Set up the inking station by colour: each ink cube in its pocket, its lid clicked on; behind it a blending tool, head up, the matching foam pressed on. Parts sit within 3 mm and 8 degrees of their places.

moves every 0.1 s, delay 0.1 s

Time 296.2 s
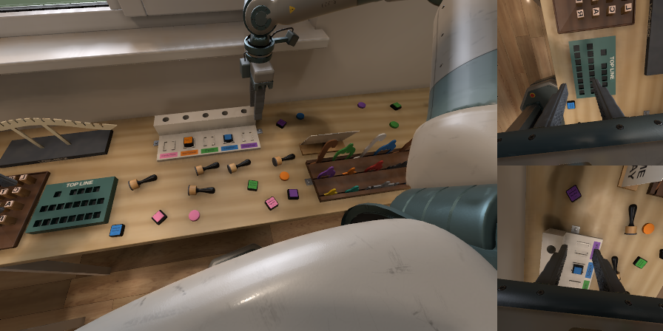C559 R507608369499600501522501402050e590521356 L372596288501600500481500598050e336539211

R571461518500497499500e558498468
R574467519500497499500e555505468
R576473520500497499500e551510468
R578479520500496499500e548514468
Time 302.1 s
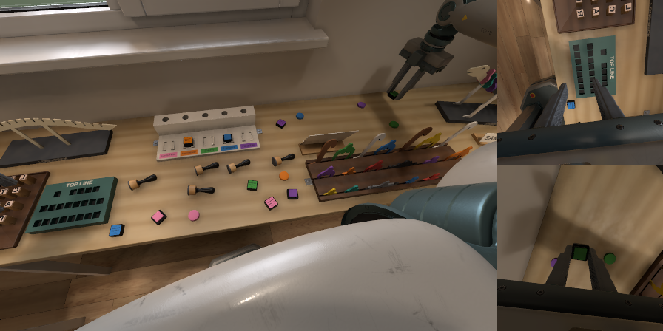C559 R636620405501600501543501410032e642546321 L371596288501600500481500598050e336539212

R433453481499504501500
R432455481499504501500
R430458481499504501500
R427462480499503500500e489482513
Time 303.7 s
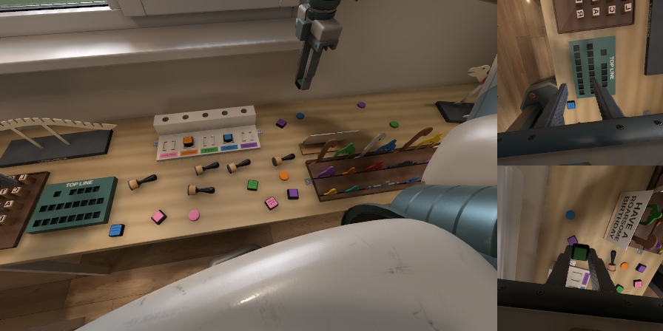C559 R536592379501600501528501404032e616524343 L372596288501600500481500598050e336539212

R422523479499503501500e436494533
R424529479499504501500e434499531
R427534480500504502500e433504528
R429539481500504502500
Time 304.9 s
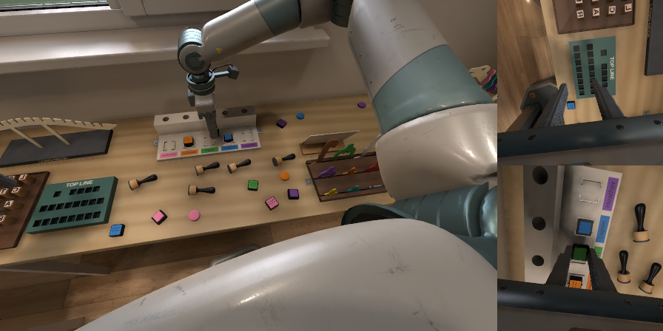C559 R468628360501600501516500401032e550532365 L372596288501600500481500598050e337539211

R488508496
hold
hold
hold
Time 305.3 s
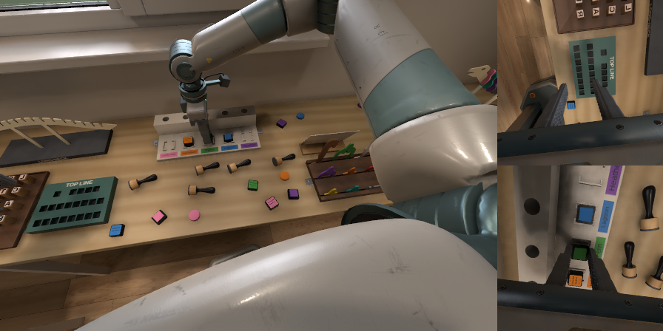C559 R463631359500600501516501401032e543535365 L372596288501600500481500598050e336539211

hold
hold
R502499500
R503500501
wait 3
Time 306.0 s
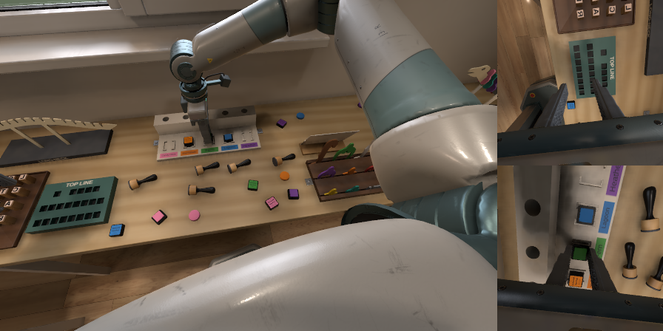C559 R463631359500600501516501401032e543535365 L372596288501600500481500598050e336539211

R501501499
R502504498
R502506498
R501506499
R501505500
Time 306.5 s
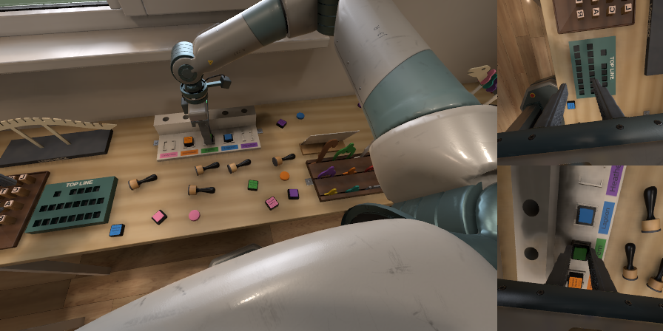C559 R464633359500600501516501401032e543536365 L372596288501600500481500598050e336539211

R501504500
R501503499
hold
hold
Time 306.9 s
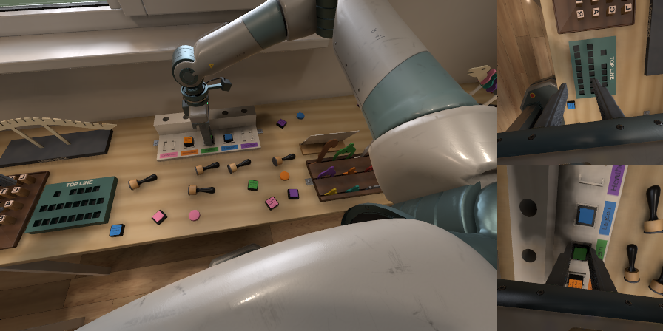C559 R464634359500600501516501401032e543537365 L372596288501600500481500598050e336539211

hold
hold
R501500499500500500518
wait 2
R501499500
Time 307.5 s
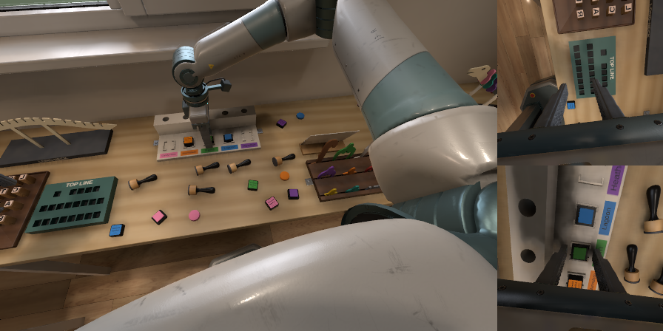C559 R464635359500600501516501401050e543537365 L372596288501600500481500598050e336539211

R501497500
R501489499500499500500
R500480496499498500500
R495471484499493500500
R489469469500488500500
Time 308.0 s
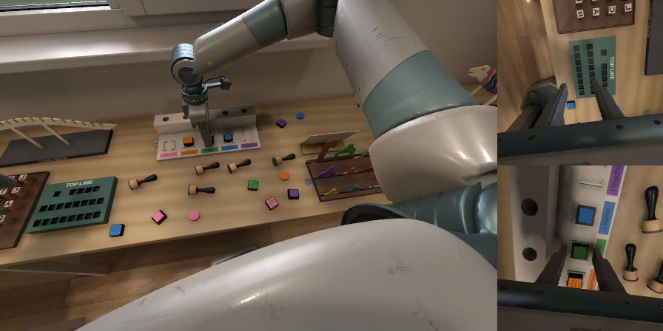C559 R463632359500600500517500401050e543536365 L372596288501600500481500598050e336539211

R480475449500482500500
R474484435500479500500e462488492
R471493426500478500500e452490489
R471498423500477500500
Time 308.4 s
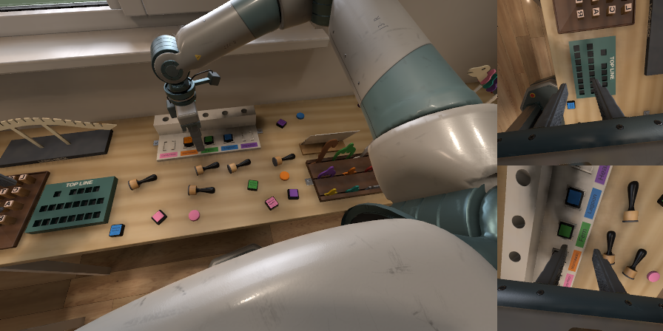C559 R458624345500600500533500406050e537530363 L372596288501600500481500598050e336539211

R471502423499477500500
R471505423499477500500
R471509424499477500500
R471513426499478501500
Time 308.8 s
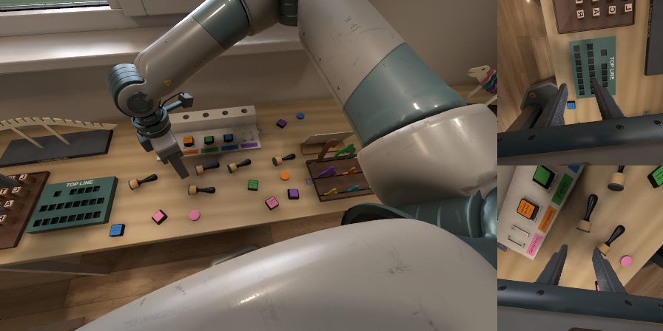C559 R448624320501600501557500418050e518529358 L372596288501600500481500598050e337539212

R475516434499480501500
R479516445499483501500
R485512460500489501500
R491509473e476505485
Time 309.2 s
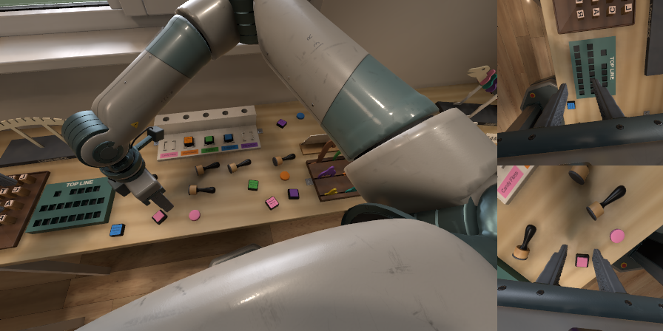C559 R439629297500600500575500434050e499533350 L372596288501600500481500598050e337539212

R496504485500498500500e486503491
Re494501496
hold
hold
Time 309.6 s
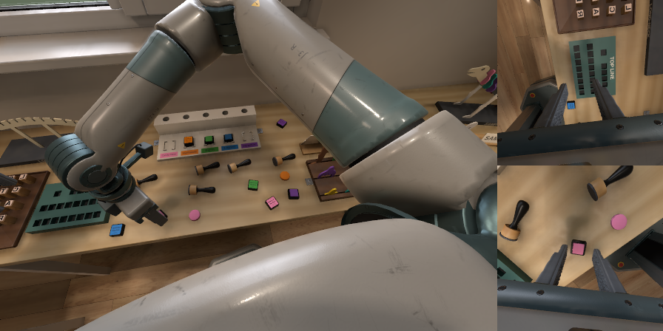C559 R436631290500600500579500438050e493535346 L372596288501600500481500598050e337539212

R500506502500501501500
R498513503
R498517503
R499515501
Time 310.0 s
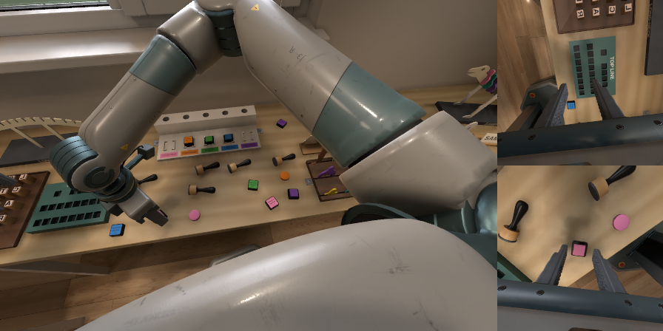C559 R436634291500600500578500437050e493536346 L372596288501600500481500598050e337539212

R500510500
R501507499
hold
hold
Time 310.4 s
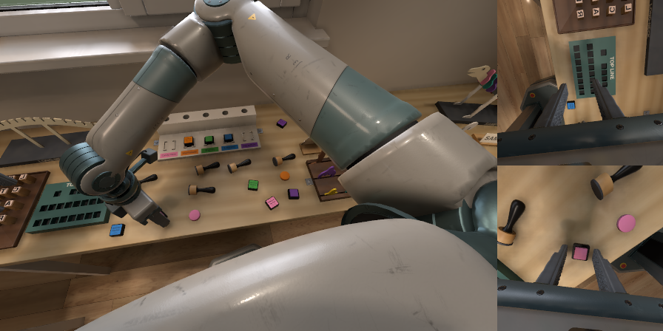C559 R436638291500600500578500437050e492539346 L372596288501600500481500598050e337539212

hold
hold
R501499500500500500478
hold
hold
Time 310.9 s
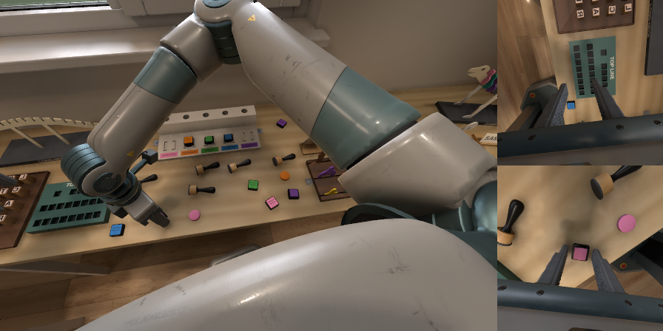C559 R436638291500600500578500437033e492539346 L372596288501600500481500598050e337539212

hold
R501494500500501500495
R501485502
R500477512500505500500
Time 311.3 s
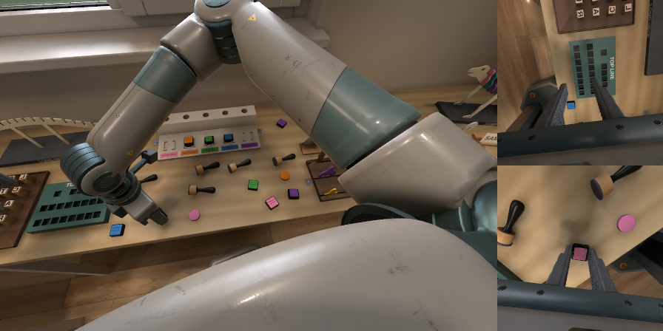C559 R436637291500600500578500437032e492539346 L372596288501600500481500598050e337539212

R498474530500511500500
R496476549500519500500
R495481566500524500500
R495487575500526500500e531495517
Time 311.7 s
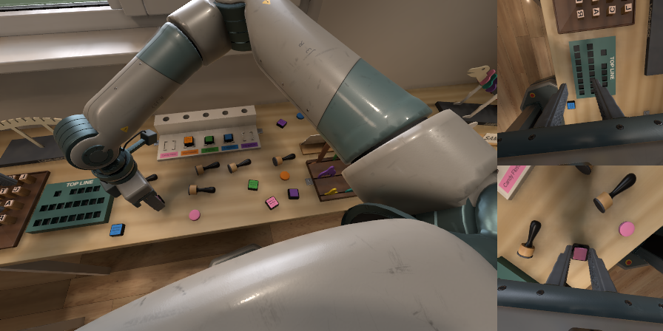C559 R434630302500600500568500427032e498535349 L372596288501600500481500598050e337539212

R494493580500527500500e528499515
R494498581501527500500
R494503581501528500500
R494506575501526500500
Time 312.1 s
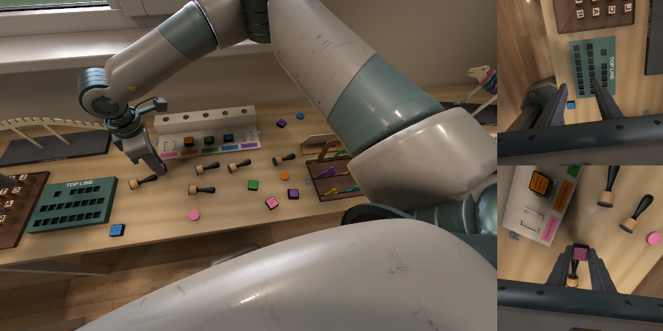C559 R432628328501600499542499409032e508534354 L372596288501600500481500598050e337539212

R495508566501523500500
R496508551502517500500
R498506535
R499503521
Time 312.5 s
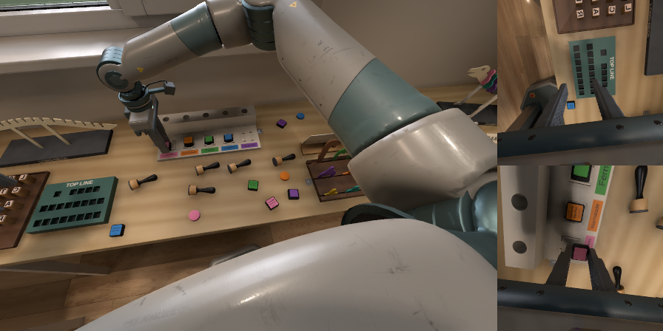C559 R430630349501600499518499402032e511539356 L372596288501600500481500598050e337539211

R501501510501501501500
hold
hold
hold
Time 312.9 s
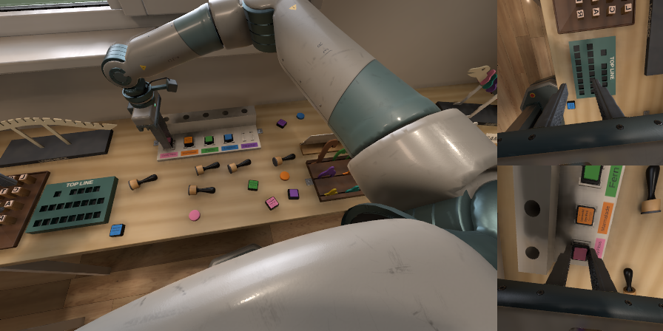C559 R429631354500600500516500401032e511540357 L372596288501600500481500598050e337539211

hold
hold
R500499499
R500499498
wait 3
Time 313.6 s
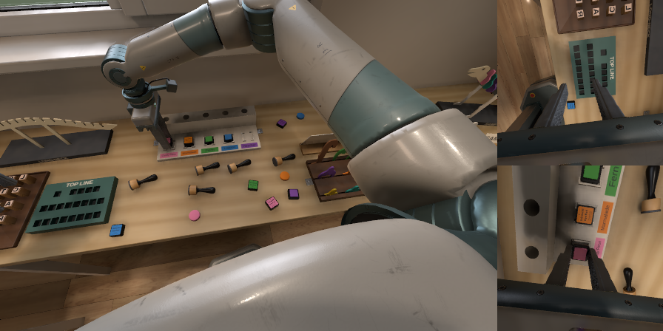C559 R429631353500600500516500401032e511540357 L372596288501600500481500598050e337539211

hold
R501502500
R501505501
R501507501
R501506501
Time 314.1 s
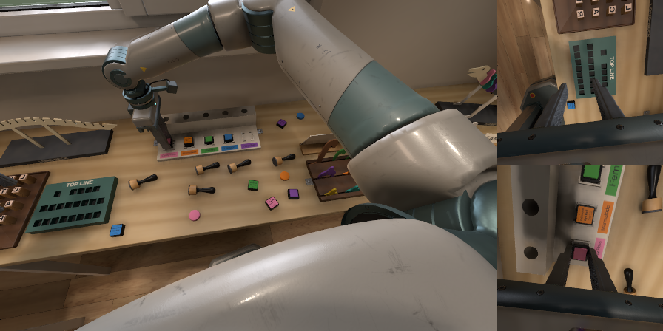C559 R429632353500600500516500401032e511540357 L372596288501600500481500598050e337539212

R501505500
R501504500
R501503499
hold
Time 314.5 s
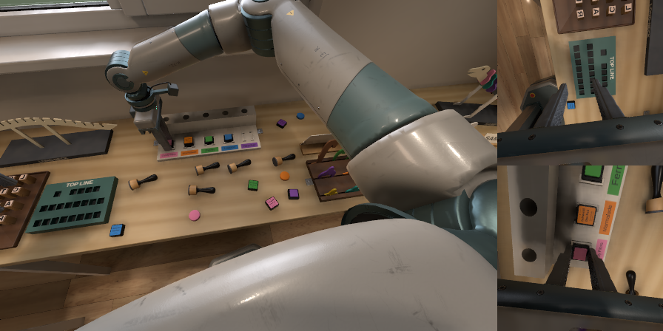C559 R429635354500600500516500401032e511542357 L372596288501600500481500598050e337539212

hold
R501500499500500500518 L503491500
R502499499 L506483503501499499500
R503491499 L520478512502497494500
R506480500500501500500 L535479521503495489500
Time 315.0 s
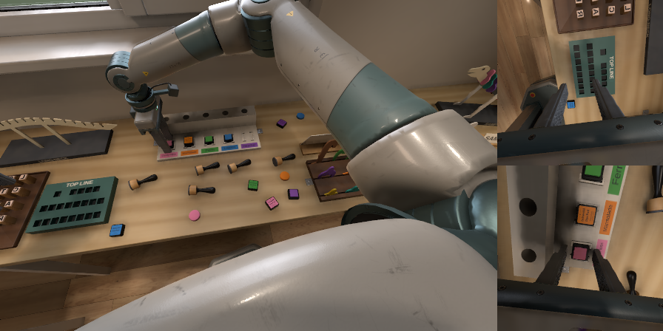C559 R429635354500600500516500401050e511542357 L373594288501600500480500598050e337538212

R516466501500503500500 L550484531504493484500e502490528
R528457501500505500500 L558492536504492481500e502493530
R541449502500506500500 L558510536505491480500e500503523
R550444502500507500500 L552530533506491479500e498517514
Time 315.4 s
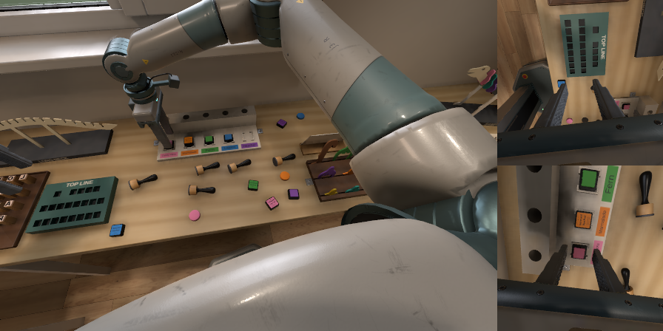C559 R433626354500600501513501401050e516536358 L386589297516599505474500596050e337535220

R555443502499508500500 L543548526508490479500e497527501
R558444501499509500500 L534558522508490479500
R563449502499509499500e560464500 L528563518509490480500
R567453502500509499500e565469498 L524563516509490480500
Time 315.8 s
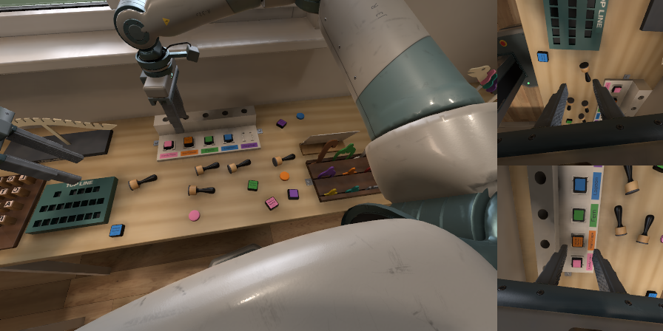C559 R450608355500600501505501400050e533523361 L401601307537592514463500593050e336541223

R571460504500508499500e568475496 L521558513509491483500
R574467503499508499500e572483494 L516549510508492486500
R578477504499508499500e575490492 L512536507506495491500
R580485503499509499500e577496489 L507524504
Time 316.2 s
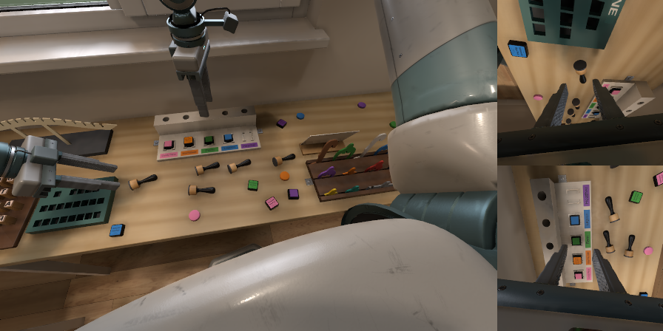C559 R472594356500600501495501400050e557513360 L408621313553580527454501589050e336552220

R581492504500509499500e578503486 L504513502
R582497504500509499500e578507482
R582500504500508499500e576513479
R582503503499508499500e576517475
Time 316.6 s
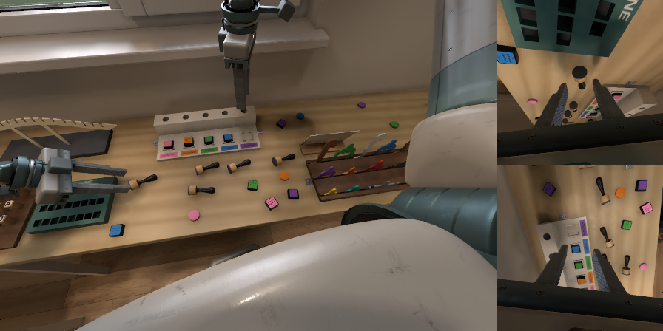C559 R498590358500600501485501401050e583512355 L410627314556577531452500588050e335555219

R582504503499508499500e576520470 L501499499
R582506503499509499500e573524466
R581506504500509499500e570527462
R579507504500509499500e565528459
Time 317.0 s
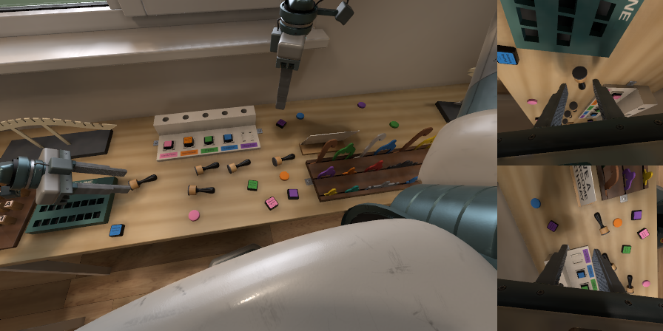C559 R525591359500600500475500403050e609519346 L410628314556577531452500588050e335555219

R571507503500508499500
R560507502500506499500
R544505501500504499500
R529504501
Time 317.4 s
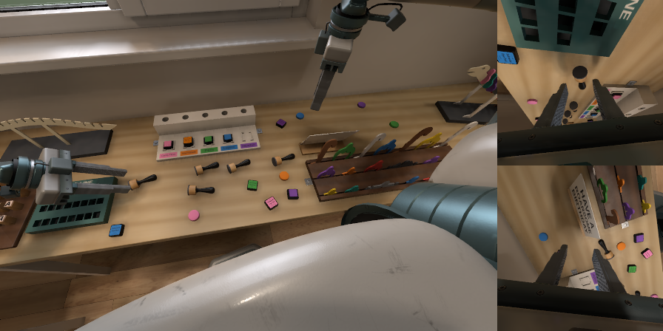C559 R549594361500600500466500406050e629528332 L410627314556577531452500588050e335555219

R516501500
R507500500
hold
hold
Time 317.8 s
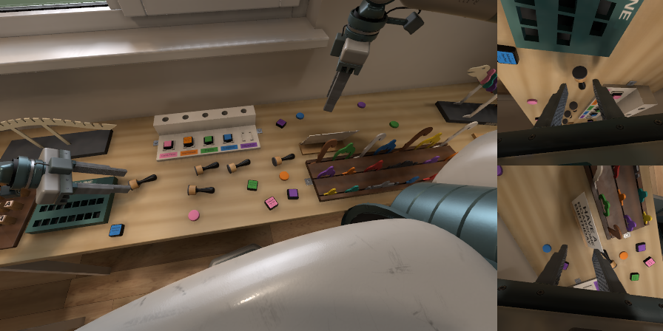C559 R557595361500600500465500406050e635532328 L410628314556577531452500588050e335555220

L502501501500501500500
L503504503500502500500
L503509503
L502513502
L501516500
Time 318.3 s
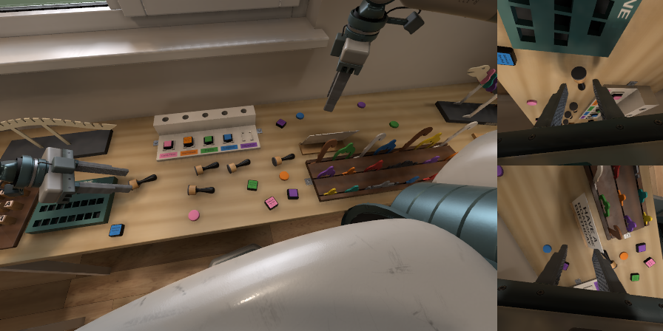C559 R557595362501600500465500406050e635532328 L410629315556577530453500588050e335556221

L500517500
L500514499
L500511499
hold
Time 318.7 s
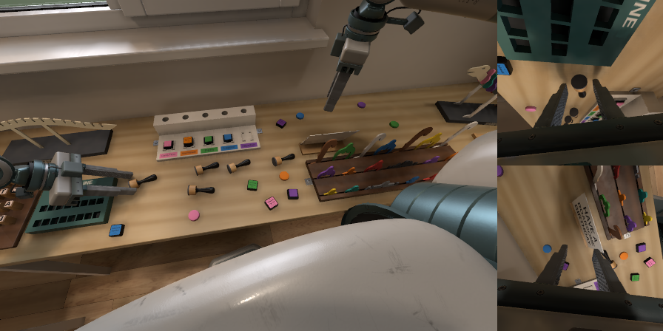C559 R557595361501600500465500406050e635532328 L410635315556577529454500589050e335558223

L500503499
hold
hold
hold
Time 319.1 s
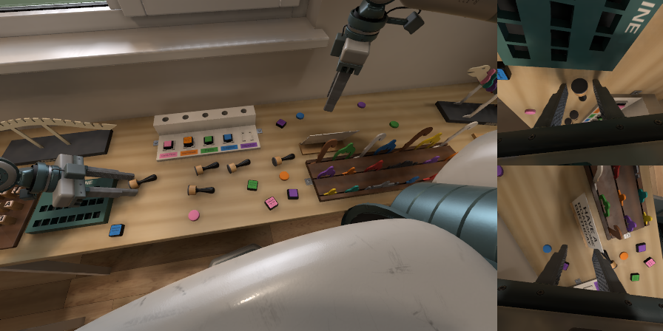C559 R557595361501600500465500406050e635532328 L410636315556577530454500589050e335559223

hold
L501499499
L501499499500500500475
hold
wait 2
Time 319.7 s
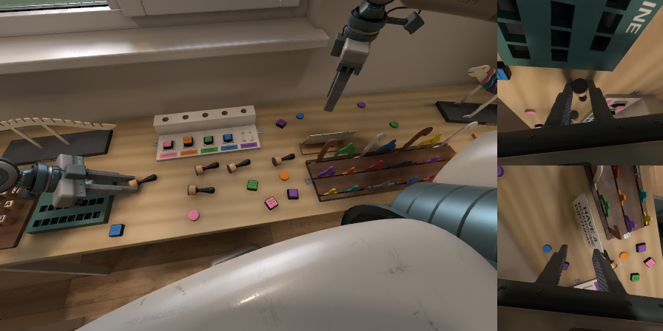C559 R557595361501600500465500406050e635532328 L410636315556577529454500589031e335559223

L500494500
L501486500499501501493
L503475503497506505504
L506467507494514513500e503477539
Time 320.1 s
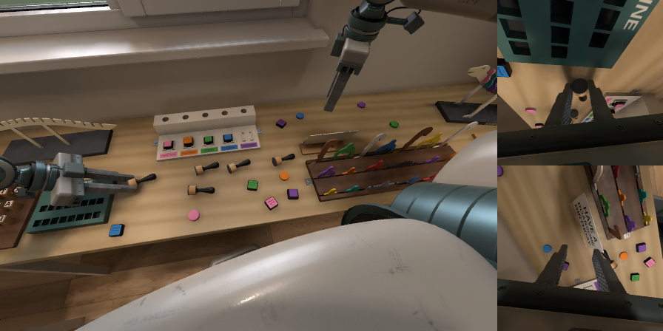C559 R557595361501600500465500406050e635532328 L410634315556578529454500589031e336558223

L509460513492521521500e510465565
L511455519492526528500e520454586
L513453525493529532500e530448595
L515453530496530534500e541443596
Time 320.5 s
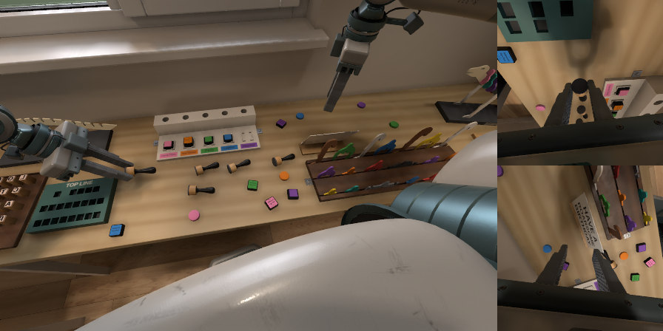C559 R557595361501600500465500406050e635532328 L413621320541591510476500597031e338548240

L518458536498531534500
L521464541502530534500
L524472547505530534500
L526479552508530533500
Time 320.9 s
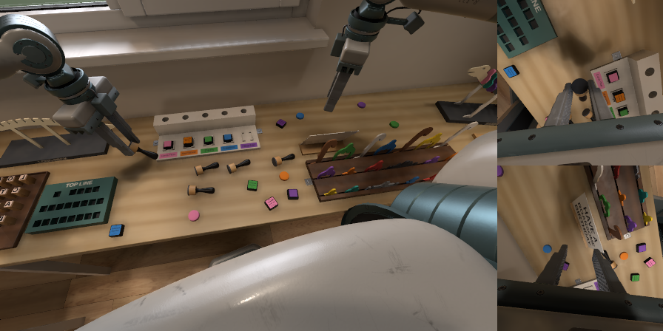C559 R557595361501600500465500406050e635532327 L419608332504600500512500599031e353530271

L528485555511531533500
L529490558514531531500
L530493559517531530500e570481547
L531495560519531528500
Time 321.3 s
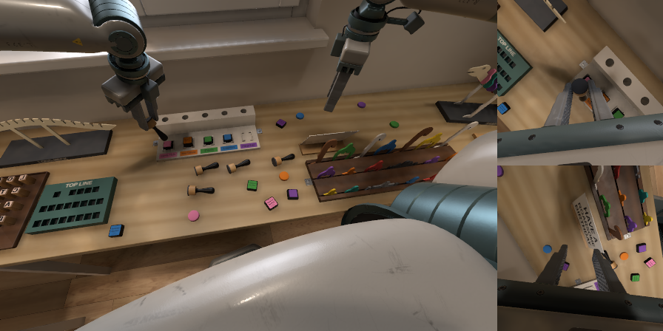C559 R557595361501600500465500406050e634532327 L428603351469594516547500589031e376519294

L531497557520529525500
L529500550520526520500
L523503539516519514500
L516506526510512508500
